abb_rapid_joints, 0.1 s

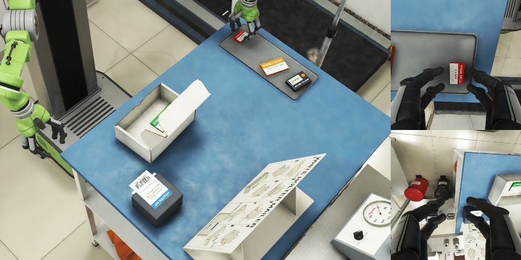R joints 42 -15 86 44 66 -130 -82, 481 -446 223, 33 12 -94, -8 99 10, 40, tips 18 -28 146, 18 28 147, -18 28 147, -18 -28 147. L joints 30 9 39 49 41 -121 12, 499 442 50, 0 0 -100, -100 -2 0, 46, tips 19 31 146, 18 -31 146, -18 -30 146, -18 31 146. Torso joints 801. Base. Camera 1257 -805 1581, -32 43 -84, 73 68 7
T_ROB_R: MoveAbsJ [41.5,-14.7,85.5,44.1,65.9,-130.5,-81.6], vmax, fine, tool0;
T_ROB_R: g_MoveTo 40.1;
T_ROB_R: Set_thumb [18.1,-28.3,146.4];
T_ROB_R: Set_index [18.4,27.8,146.5];
T_ROB_R: Set_middle [-18.4,28.3,146.7];
T_ROB_R: Set_ring [-18.4,-28.0,146.9];
T_ROB_L: MoveAbsJ [30.3,9.1,39.4,49.3,41.2,-120.7,11.9], vmax, fine, tool0;
T_ROB_L: g_MoveTo 45.7;
T_ROB_L: Set_thumb [18.6,31.1,146.2];
T_ROB_L: Set_index [18.4,-30.6,145.8];
T_ROB_L: Set_middle [-18.4,-30.3,146.1];
T_ROB_L: Set_ring [-18.4,30.7,145.8];
Set_torso [800.8];
Set_base [0.0,0.0,0.0];

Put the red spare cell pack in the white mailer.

T_ROB_R: g_MoveTo 40.2;
T_ROB_R: Set_thumb [18.1,-28.4,146.4];
T_ROB_R: Set_index [18.4,27.9,146.4];
T_ROB_R: Set_middle [-18.4,28.4,146.6];
T_ROB_R: Set_ring [-18.4,-28.4,146.8];
T_ROB_L: MoveAbsJ [30.4,10.2,36.5,48.6,39.1,-116.9,9.7], vmax, fine, tool0;
T_ROB_L: g_MoveTo 36.9;
T_ROB_L: Set_thumb [18.6,30.1,147.2];
T_ROB_L: Set_index [18.4,-30.6,146.8];
T_ROB_L: Set_middle [-18.4,-30.3,147.1];
T_ROB_L: Set_ring [-18.4,30.7,146.8];
Set_base [-0.1,-0.1,0.0];
